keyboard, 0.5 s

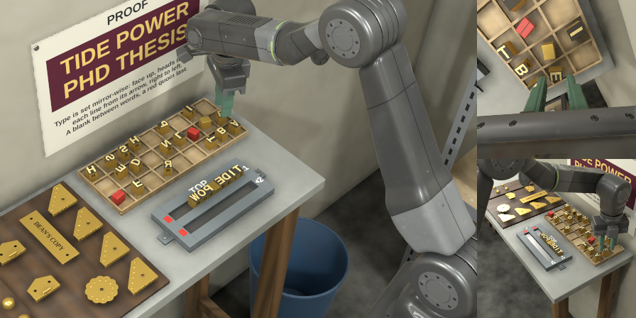R 57 1096 1222, 0 100 0, -32 0 95, 27. Camera 1149, 6 71 70, 100 -8 0

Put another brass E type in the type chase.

> f8
